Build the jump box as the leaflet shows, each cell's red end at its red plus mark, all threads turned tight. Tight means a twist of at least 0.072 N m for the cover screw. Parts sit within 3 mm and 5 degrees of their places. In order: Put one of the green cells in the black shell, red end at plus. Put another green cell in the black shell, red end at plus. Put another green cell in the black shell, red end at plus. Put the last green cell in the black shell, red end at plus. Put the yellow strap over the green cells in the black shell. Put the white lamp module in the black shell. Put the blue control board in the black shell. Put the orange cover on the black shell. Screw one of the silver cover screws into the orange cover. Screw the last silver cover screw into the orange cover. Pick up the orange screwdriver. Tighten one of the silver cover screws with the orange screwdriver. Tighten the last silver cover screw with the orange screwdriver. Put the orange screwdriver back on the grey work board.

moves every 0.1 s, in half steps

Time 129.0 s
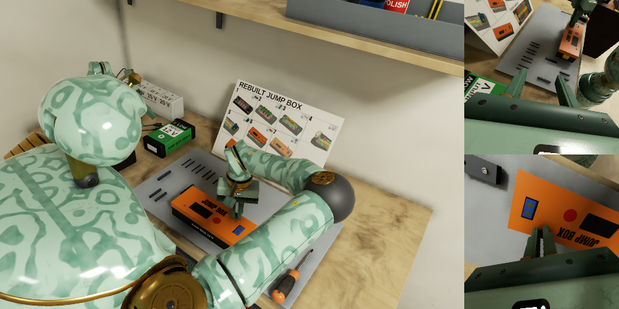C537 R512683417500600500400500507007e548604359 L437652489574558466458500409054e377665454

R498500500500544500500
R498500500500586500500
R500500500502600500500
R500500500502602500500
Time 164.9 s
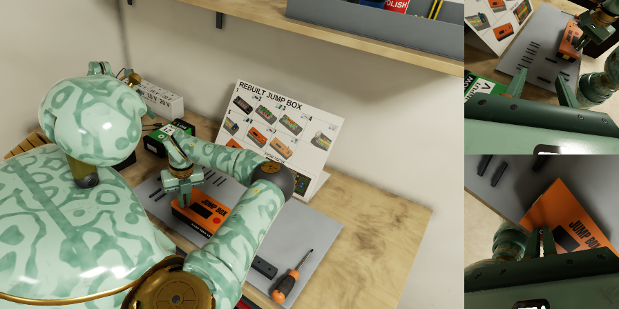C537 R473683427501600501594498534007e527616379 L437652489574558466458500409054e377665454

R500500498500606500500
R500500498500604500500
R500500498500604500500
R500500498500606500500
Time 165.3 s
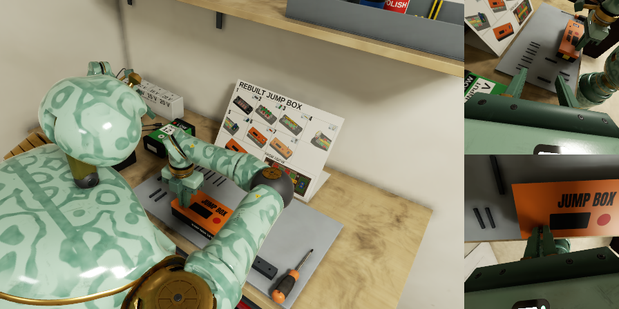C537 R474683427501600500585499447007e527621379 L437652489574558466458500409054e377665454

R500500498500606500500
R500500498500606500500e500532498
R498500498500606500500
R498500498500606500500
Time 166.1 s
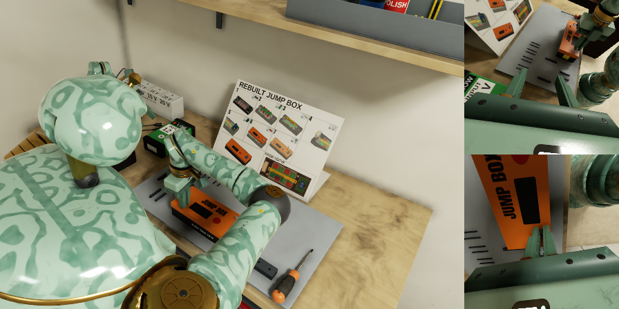C537 R474683427500600499442499419007e527633378 L437652489574558466458500409054e377665454

R498500500500584502500
R498500500502564500510
R498498500502536500509
R498500500500512500500
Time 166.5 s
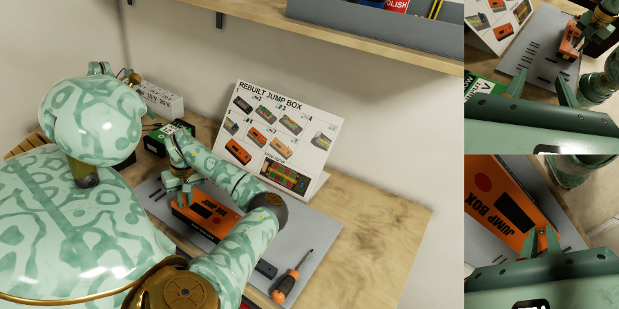C537 R474683427499600499410499456017e527637378 L437652489574558466458500409054e377665454

hold
hold
R500498498
hold
hold
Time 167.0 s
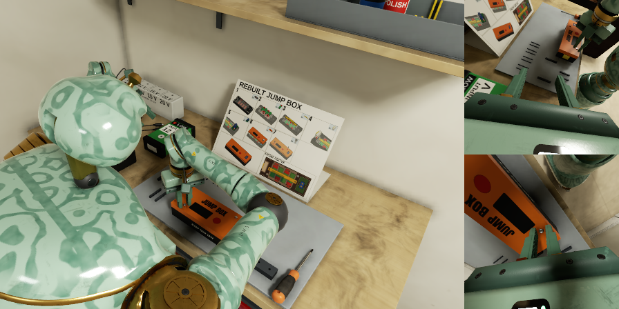C537 R473683427500600499410499457016e527637378 L437652489574558466458500409054e377665454

hold
R500500500500456500500
R500500498500410500500e502480502
R500498498498394500500
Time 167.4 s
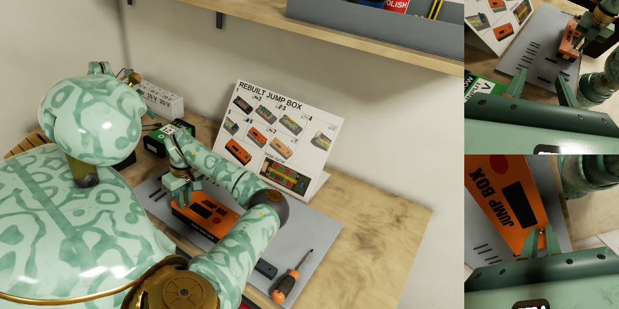C537 R474683427500600499437499423016e527634378 L437652489574558466458500409054e377664454

R500498498498394500500
R500500500500394500500
R500500500500392502500
R500498498498392500500
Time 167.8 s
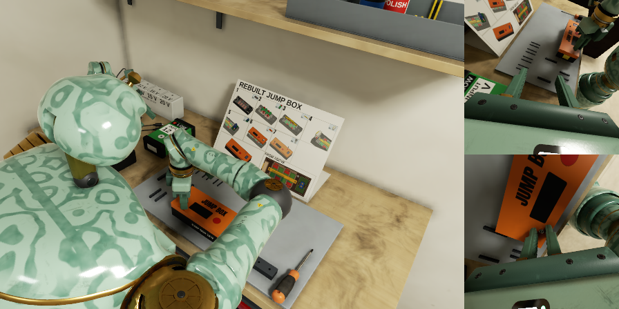C537 R474683427501600498514498401016e527627379 L437652489574558466458500409054e377664454

R500498498500394500500
R500498500500394500500e502480500
R502498500500394500500
R500500500500394500500
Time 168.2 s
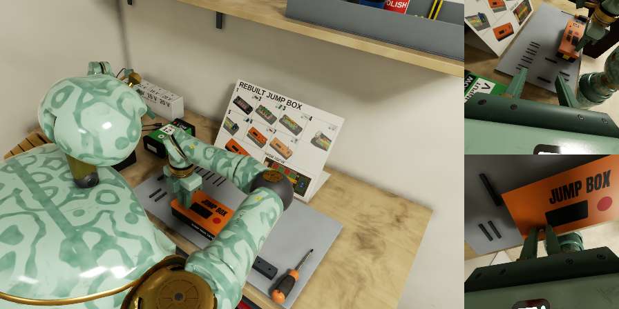C537 R474683427502600500581499442016e527622379 L437652489574558466458500409054e377665454

R500500498500394500500
R498498498498392500500
R500498500498392500500
R500498500500394502500
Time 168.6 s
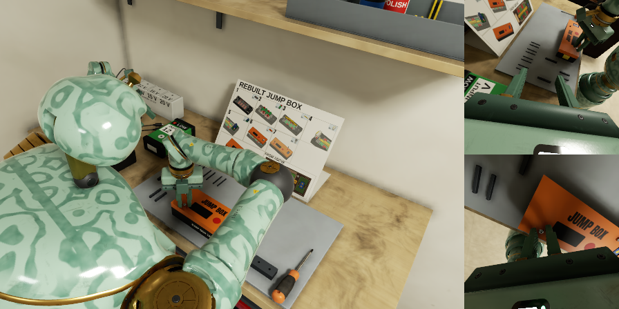C537 R474683427502600500598498520016e527616380 L437652489574558466458500409054e377664454

R500498500500394502500
R500498500500394500500e500486498
R498500498500394500500
R498500498500392500500
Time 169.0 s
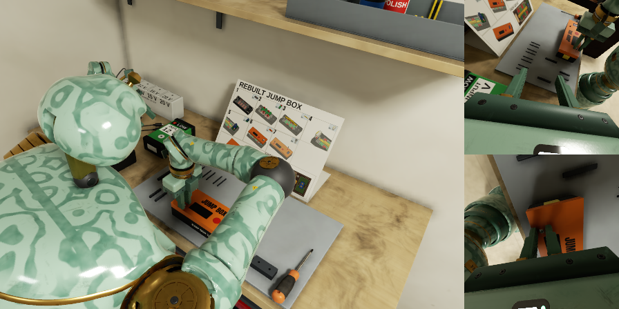C537 R473683427501600501561498579016e527613379 L437652489574558466458500409054e377664454

R500498500498392500500
R500498500498394500500
R500500500500394500500
R498500498500394500500
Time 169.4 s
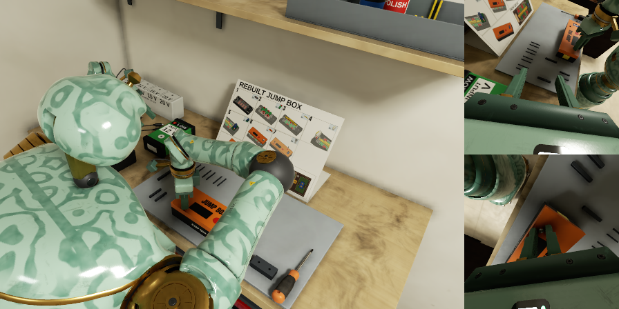C537 R473683427500600501474499596016e526609379 L437652489574558466458500409054e377664454

R498498498500396502500e500496500
R500498498500414502500
R500500498500436500484
R500500500500464498500
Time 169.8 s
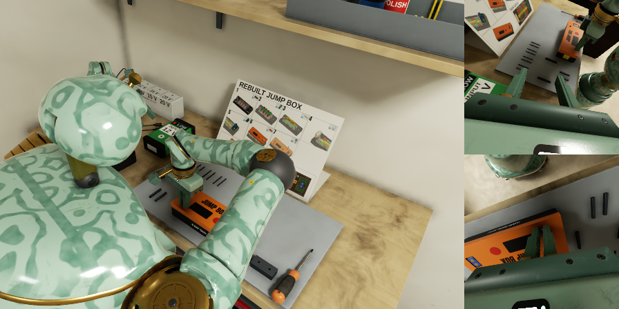C537 R473683427499600501425498566008e526608379 L437652489574558466458500409054e377665454

R500500498498486500500
hold
hold
hold
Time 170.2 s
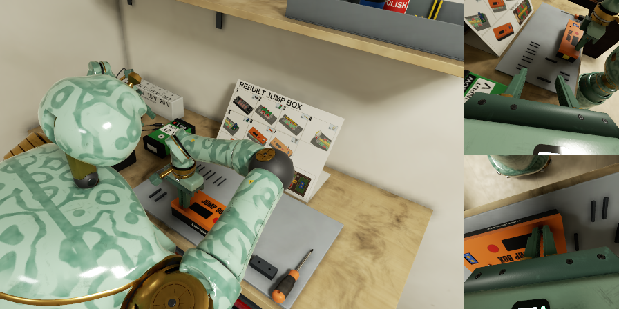C537 R473683427499600500423499563007e525607379 L437652489574558466458500409054e377665454

R500500500500546500500
R500500500500590498500
R500500500502604498500
R500500500502606500500
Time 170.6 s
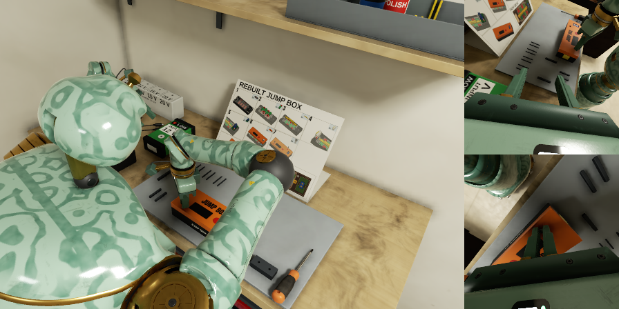C537 R473683427500600501476499597007e525609379 L436652489574558466458500409054e377665454

R500500500502606500500
R500500500500604500500e504520501
R500500500500604500500
R500500500502606500500
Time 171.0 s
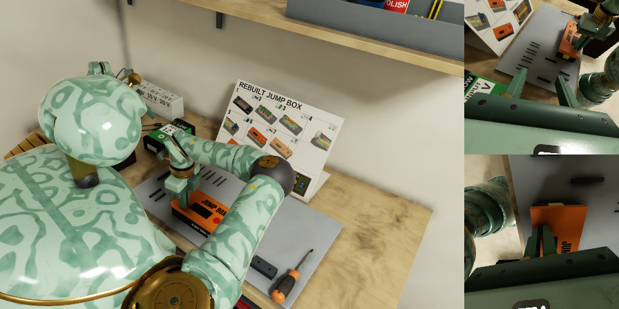C537 R474683427500600501553499585007e526612379 L437652489574558466458500409054e377665454

R500500500502606500500
R500500500502606500500
R500500500500606498500
R500500500500606498500
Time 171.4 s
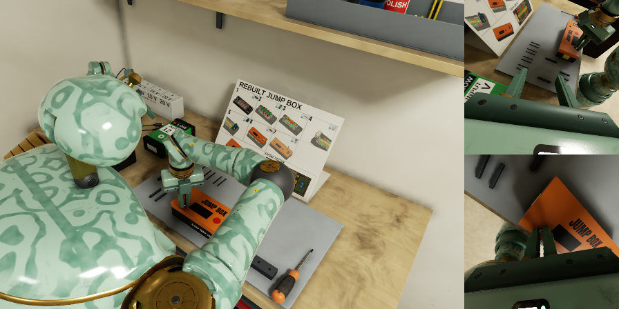C537 R474683427502600500598498520007e527615380 L437652489574558466458500409054e377665454

R500498500502606500500
R500498500502604500500
R500498498500604500500e502528498
R500498498500606500500
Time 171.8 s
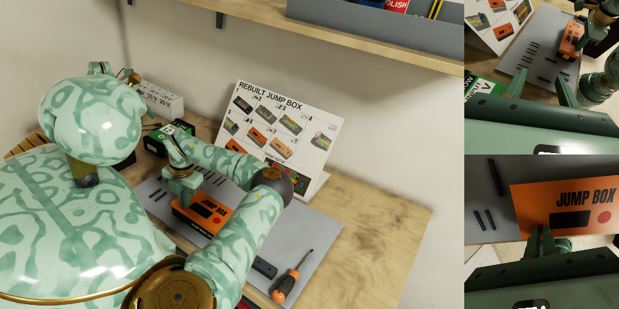C537 R474683427501600499582498443007e527620379 L436652489574558466458500409054e377664454

R500498498500606500500
R500498498500606500500
R498498498500606500500
R498498498500606500500
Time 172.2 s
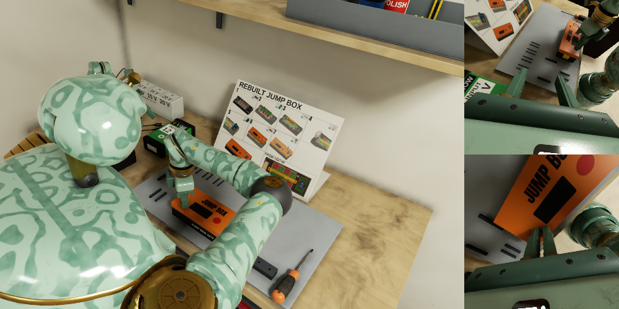C537 R474683427501600498515498401007e527626379 L437652489574558466458500409054e377664454

R498498498500604500500
R498498498500604500500
R498498498502606500500
R498498500502602500500
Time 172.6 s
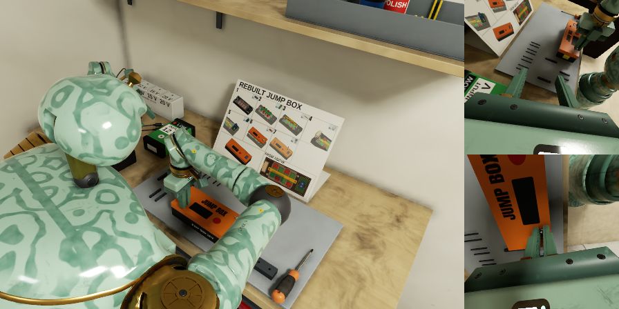C537 R474683427500600499447499415007e527631378 L437652489574558466458500409054e377664454

R498498500500584500500
R498498500500564500510e496524497
R498498500500536500509
R498498498500512502500
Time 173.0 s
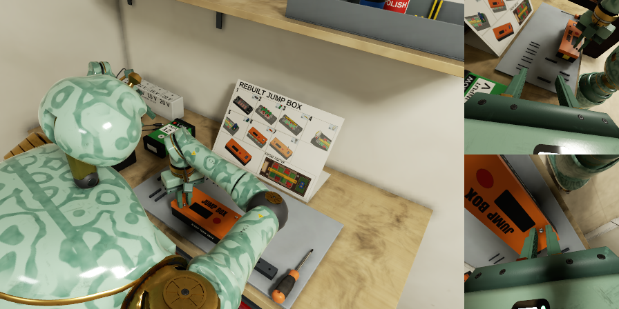C537 R473683427500600499413499451016e526636378 L437652489574558466458500409054e377665454

R500500498
hold
hold
hold
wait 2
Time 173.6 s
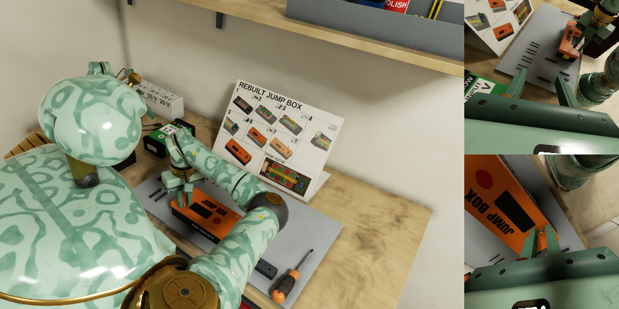C537 R474683427499600499413498451016e527636378 L437652489574558466458500409054e377665454

R498490500
R500480498500498500500
R507476495500488500500
R514478491500472500500
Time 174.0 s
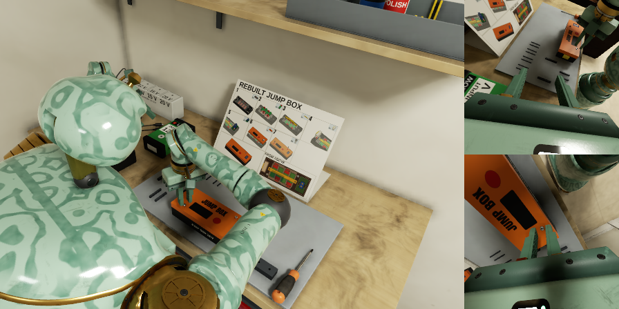C537 R474679426499600499417498445016e528634378 L436652489574558466458500409054e377665454

R528486481500446500500
R542494472500422500530
R548500467500408500500
R550500465498404500500
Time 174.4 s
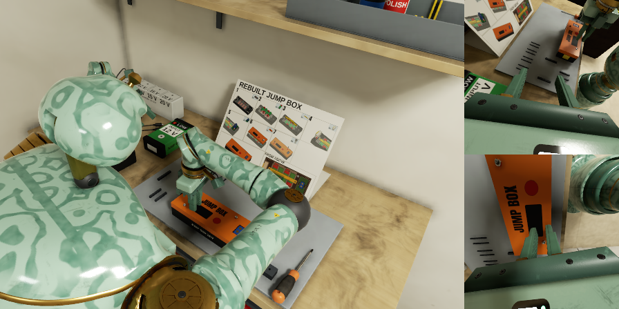C537 R482678421500600499454499411016e536628373 L437652489574558466458500409054e377665454

R552498466498402500500
R552498466500400500500
R550500465500400500500
R550500465498402500500
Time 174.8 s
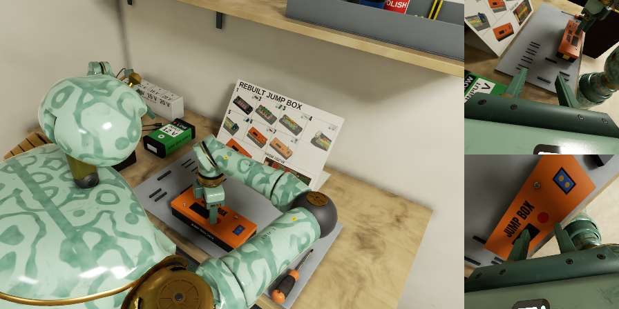C537 R495678413501600499537499407046e546621364 L437652489574558466458500409054e377665454

R550498467498402500500
R551498468498400500500e536478452
R552498466500400500500
R550500465500402500500
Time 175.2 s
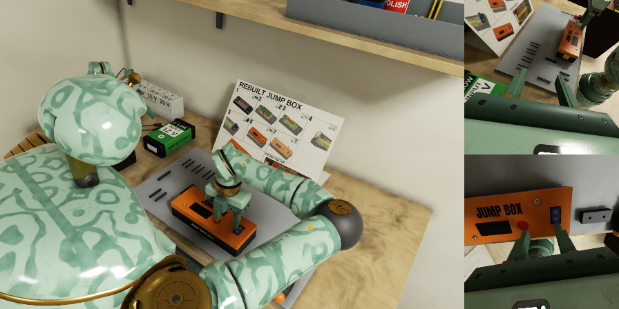C537 R507678406501600500591499458046e554616354 L437652489574558466458500409054e377665454

R550500467498402500500
R550498467498400500500
R550498465500400500500
R550498465500402500500
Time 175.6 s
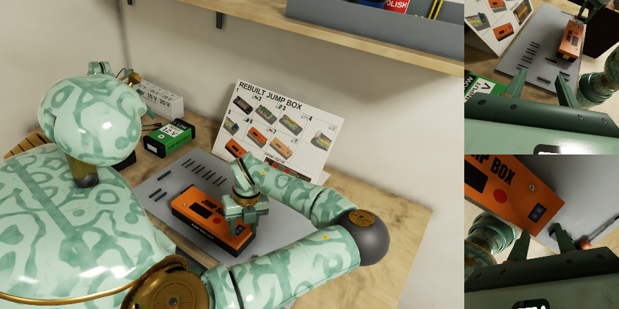C537 R518678398501600501595498532046e560610342 L437652489574558466458500409054e377665454

R551500468500402500500
R550500467498400500500
R550498467498400500500
R550498465500400502500
